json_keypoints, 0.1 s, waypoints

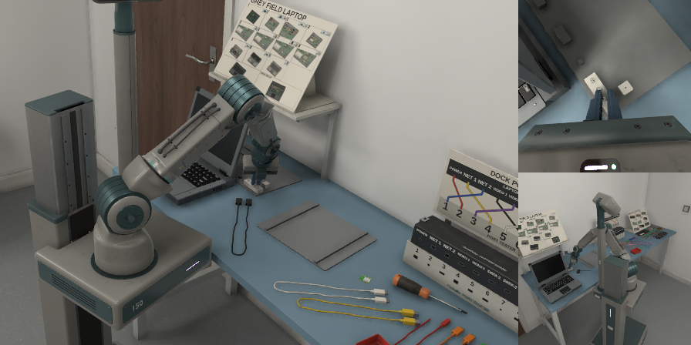R 36 614 37, -33 33 -88, 73 68 -1, 8. Base. Camera 963 -824 1013, -47 74 -48, 82 57 8
{"arm": {"points": [74.8, 573.9, 143.2, 25.4, 604.5, 37.3, 45.7, 623.5, 37.0]}, "base": [0.0, 0.0, 0.000]}

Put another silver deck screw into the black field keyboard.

{"arm": {"points": [68.4, 564.5, 176.0, 21.7, 597.6, 70.0, 36.2, 611.4, 69.9]}}
